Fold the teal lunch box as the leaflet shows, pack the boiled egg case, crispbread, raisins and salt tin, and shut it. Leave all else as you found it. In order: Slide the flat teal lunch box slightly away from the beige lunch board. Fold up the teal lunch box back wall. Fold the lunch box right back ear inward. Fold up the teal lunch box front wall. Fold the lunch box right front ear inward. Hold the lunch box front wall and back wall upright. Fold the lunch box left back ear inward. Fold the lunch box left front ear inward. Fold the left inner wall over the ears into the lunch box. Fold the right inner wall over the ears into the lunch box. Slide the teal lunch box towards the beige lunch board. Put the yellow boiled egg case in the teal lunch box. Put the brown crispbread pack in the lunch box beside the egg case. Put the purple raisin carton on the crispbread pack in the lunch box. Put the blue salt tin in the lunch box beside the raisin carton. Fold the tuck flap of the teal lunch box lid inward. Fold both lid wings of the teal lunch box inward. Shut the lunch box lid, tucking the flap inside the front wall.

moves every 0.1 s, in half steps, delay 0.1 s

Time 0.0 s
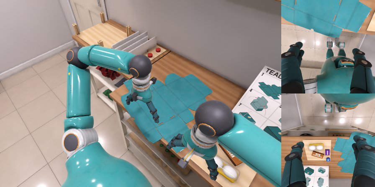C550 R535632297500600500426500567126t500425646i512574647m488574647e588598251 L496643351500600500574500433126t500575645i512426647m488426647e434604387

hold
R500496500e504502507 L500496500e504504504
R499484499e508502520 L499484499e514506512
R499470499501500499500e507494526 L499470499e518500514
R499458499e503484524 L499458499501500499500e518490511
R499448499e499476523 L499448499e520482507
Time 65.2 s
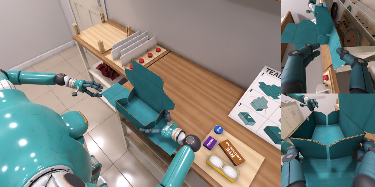C550 R508687364433531567571500571126t500418641i512583640m488579644e502678266 L433682410594524478477597505042t500530646i512471647m488471647e309645405

R518500528 L518500528 B484497500
R516502526 L518504528 B484496500
R518500528 L518500528 B484496500
R520500528 L519500526 B484496500
R518500528 L518500528 B484496500
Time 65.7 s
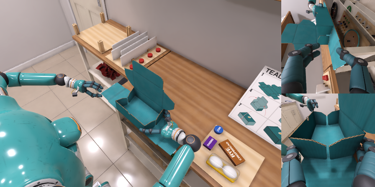C550 R508687364433531567571500571126t500418641i512583640m488579644e500674267 L433682410595524478477597505042t500530646i512471647m488471647e309647402

R518500528 L518500528 B485496500
R516500526 L518500528500502500500 B485496500
R516500526 L516500526e522498518 B485496500
R516500524 L516500524e520496516 B486497501
R515500522 L515500522e519502512 B487497501
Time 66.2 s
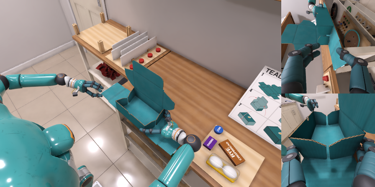C550 R508687364433531567571500571126t500418641i512583640m488579644e498670269 L433682410594524477477597505042t500530646i512471647m488471647e311648398

R515500522499502501500 L515500522 B487497500
R513502521 L513502521 B488497500
R513500518 L512498520 B489497500
R510502518500500500500 L512502517 B490498500
R509500517 L510502515 B492498500
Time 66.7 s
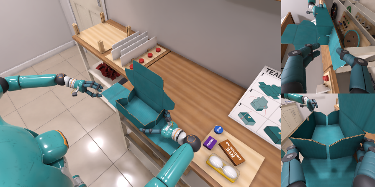C550 R508687364433531567571500570126t500418641i512583640m488579644e496665271 L433681410594524477477597505042t500530646i512471647m488471647e312649395

R509500514 L507500513 B493498500
R509502511 L509500511 B494499500
R507500510 L507500510 B495499500
R504500507 L503502508 B496499500
R503500506 L503500506 B497499500
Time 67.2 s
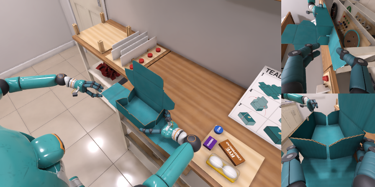C550 R509687364433531567571500571126t500418641i512583640m488579644e495661273 L433681411594524477477597505042t500530646i512471647m488471647e313650393

hold
hold
hold
hold
Le500522489
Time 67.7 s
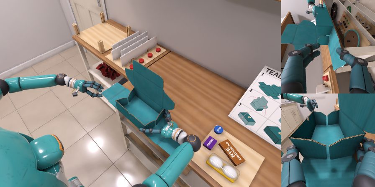C550 R509687364433531567571500570126t500418641i512583640m488579644e495660273 L433682411594524477477597505042t500530646i512471647m488471647e313651392

Le502544477
L500502500e505552472
Le511554469
Le513558466
Le520558464
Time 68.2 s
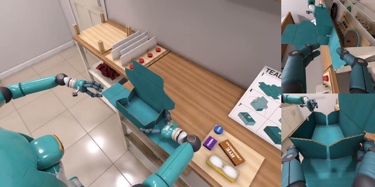C550 R509687364433531568571500570126t500418641i512583640m488579644e495660273 L433681411594524477477597505042t500530646i512471647m488471647e314661386

L501502499e526560461
Le533558460
Le540558458
Le549554458
Le556552456
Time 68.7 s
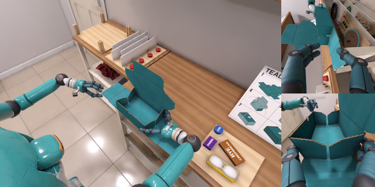C550 R509687364433531568571500570126t500418641i512583640m488579644e495660273 L433681411595523477477597505042t500530646i512471647m488471647e322677375

L503498500e563546458
Le567540459
Le573534462
Le570526464
L501500499
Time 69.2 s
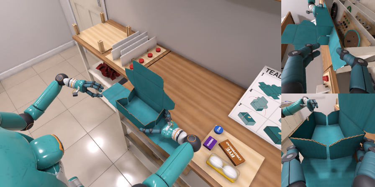C550 R509687364433531567571500570126t500418641i512583640m488579644e495660273 L433681411595523478477597505042t500530646i512471647m488471647e339690364

hold
hold
hold
hold
L480512495500480494500e490524446
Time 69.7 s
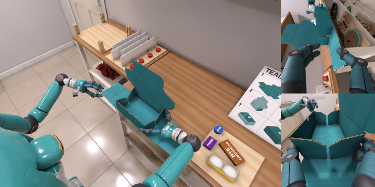C550 R509687364433531568571500570126t500418641i512583640m488579644e495660273 L433682411595524478477597505042t500530646i512471647m488471647e344691361

L462524491498458487500
L459532491500448483500
L469532498501448482500
L490546513502452477500
L509552522505458474500
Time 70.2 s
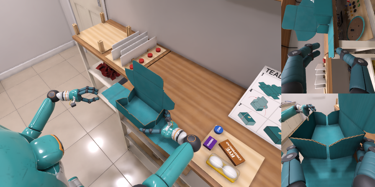C550 R508687364433531568571500570126t500418641i512583640m488579644e495661273 L425689411598510516490599499042t500530646i512471647m488471647e341699335

L512536517504474484500
L506514506
hold
L500500500500500500500
hold
L503500500t500495500i500504500m500505500
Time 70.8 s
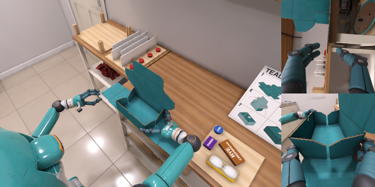C550 R509687364433531567571500570126t500418641i512583640m488579644e495660273 L426695414595500532500600500042t500530646i512471647m488471647e349699324

L513500504t500494500i500505500
L524500507t500494500i500505500m500505500
L530502509t500494500i500505500m500505500
L530502512t500494500i500505500m500505500
L529500511t500494500i500505500m500505500
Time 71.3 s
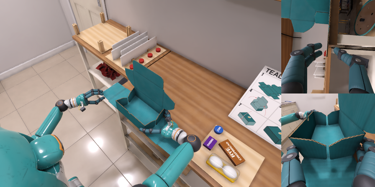C550 R509687364433531568571500570126t500418641i512583640m488579644e495660273 L432695416595500532500600500028t500522646i512477647m488477647e351699326

L527500509t500494500i500505500m500505500
L517500505t500494500i500505500m500505500
Lt500494500i500505500m500505500
L500500500t500494500i500505500m500505500
Lt500494500i500505500m500506500
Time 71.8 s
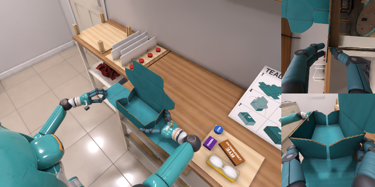C550 R509687364433531568571500570126t500418641i512583640m488579644e495660273 L436695417595500532500600500012t500513646i512484647m488485647e354699328

Lt500494500i500505500m500506500
Lt500495500i500505500m500506500
Li500505500m500506500
Lt500499499i500505500m500501499
Lt500497499i500501500m500503499
